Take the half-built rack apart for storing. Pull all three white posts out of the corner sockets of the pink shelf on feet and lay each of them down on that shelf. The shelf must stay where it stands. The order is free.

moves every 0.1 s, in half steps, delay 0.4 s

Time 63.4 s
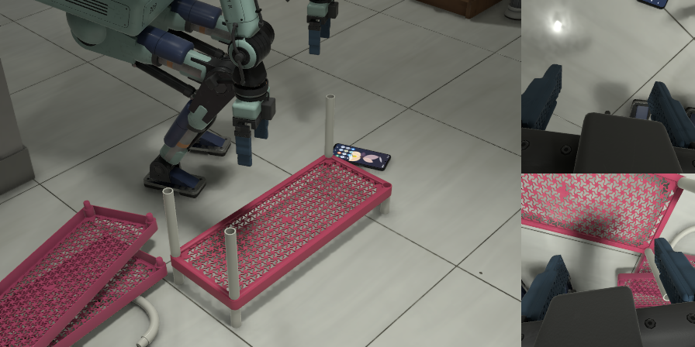C537 R492725569500600500468500405094e470596583 L536738713500600500468500405094e523606714

hold
R504502506501498498500
R510508516502496492500
R519516537504490484500
R531526558505484473500
R542532575506478467500
R547536584507476463500
R549536588508474462500
R549536590508474462500
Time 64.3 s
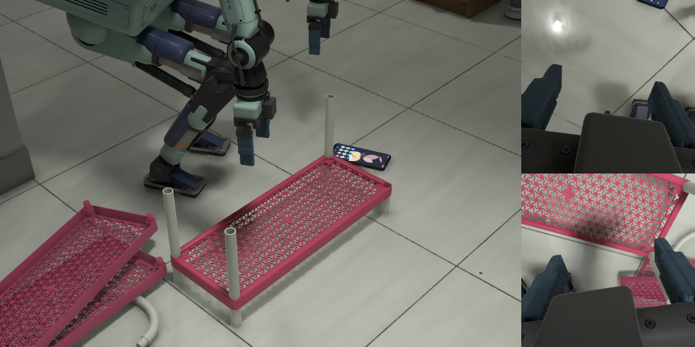C537 R494726571504600501470502405094e470597582 L536738713500600500468500405094e523606714

R548534592507474459500
R548534592507476459500
R546534591507476459500
R548534592508474462500
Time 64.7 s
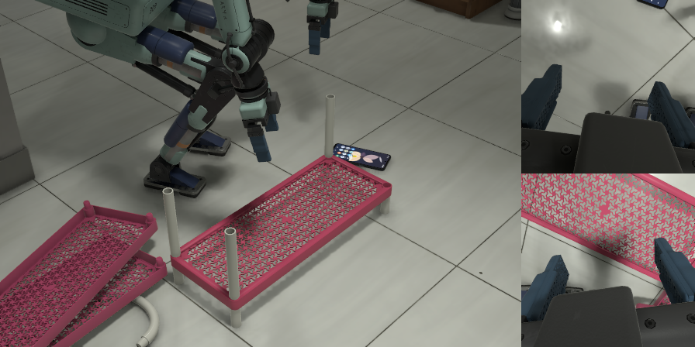C537 R501732585524597507485511402094e470603580 L536738713500600500468500405094e523606714

R546532591508474462500
R546532591508474462500
R543532592507476459500
R544532590507476459500
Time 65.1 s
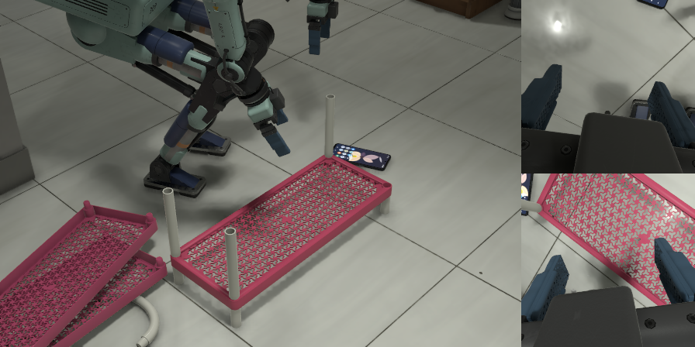C537 R510738601545588516504516401094e469615577 L536738713500600500468500405094e523606714

R543532592507474459500
R543532592508474462500
R541532591508474462500
R541530591508476462500
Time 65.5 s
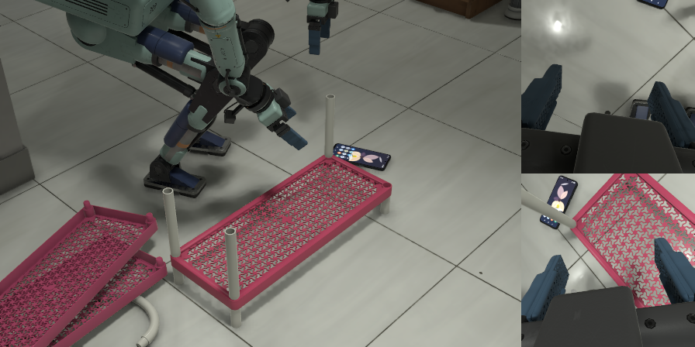C537 R518744617560575528523518404094e468631577 L536738713500600500468500405094e523606714

R543528587507476461500
R545526583507476463500
R550522575507476465500
R551518564505478469500
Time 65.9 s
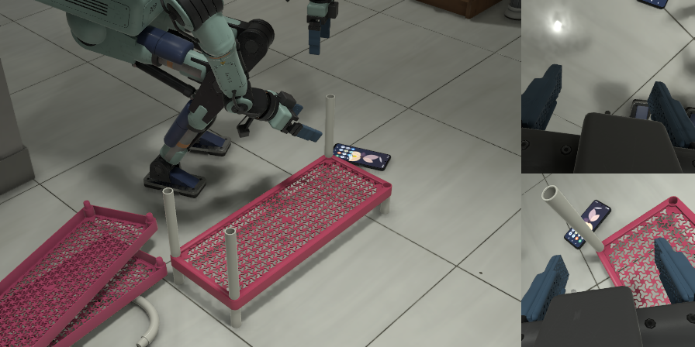C537 R526750633571557542542514410094e467649581 L536738713500600500468500405094e523606714

R546514550505482473500
R536510536503488481500
R521506520502494487500
R512500508501498494500
